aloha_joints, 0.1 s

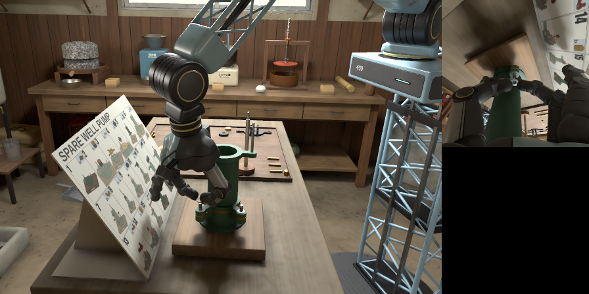R joints -29 60 -7 75 2 57 68, 748 301 990, -16 -16 -97, 72 -69 0, 7, tips 0 -18 158, 30 100 174, 0 13 160, -30 100 174. Torso joints 706. Base. Camera 859 985 1392, -21 -90 -37, -98 21 2
[-0.511, 1.055, -0.119, 1.311, 0.030, 0.994, 1.185, 0.05, 0.000, -0.018, 0.158, 0.030, 0.100, 0.174, 0.000, 0.013, 0.160, -0.030, 0.100, 0.174, 0.706, 0.000, 0.000, 0.000]

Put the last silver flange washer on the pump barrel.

[-0.512, 1.063, -0.119, 1.301, 0.030, 0.996, 1.187, 0.00, 0.000, -0.016, 0.157, 0.030, 0.100, 0.173, 0.000, 0.009, 0.158, -0.030, 0.100, 0.174, 0.706, 0.000, 0.000, 0.000]
